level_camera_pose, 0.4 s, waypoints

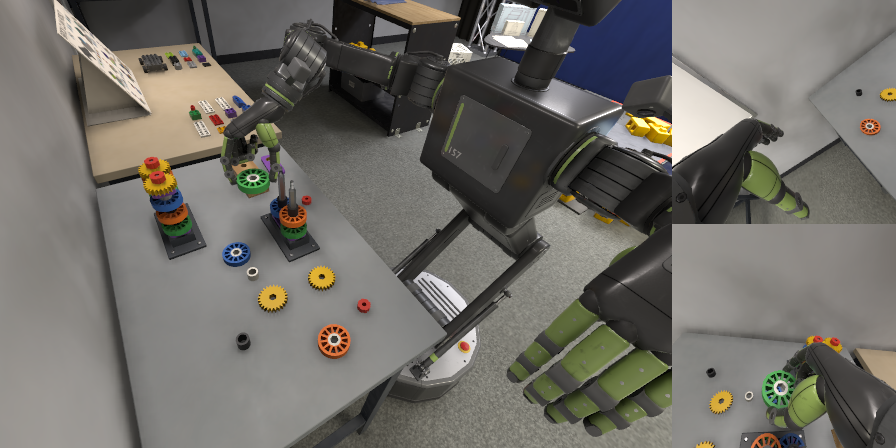R -127 360 465, 8 91 -40, -98 -1 -20, 36, tips 15 11 124, 15 80 125, 6 44 67, -9 40 59, -20 39 54. L 221 256 121, 0 100 0, 85 0 53, 96, tips 15 12 123, 21 -106 124, 4 -106 125, -13 -107 122, -28 -104 102. Base. Camera 565, 5 71 70, 100 -7 0
R468590366508591460402499480036t500500500i500500500m500500500r500500500l500500500 L555564280500600500585500553096t500500500i500500500m500500500r500500500l500500500 B500500500

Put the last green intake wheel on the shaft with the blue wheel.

R466589377508591460402500479021t500509499i501491499
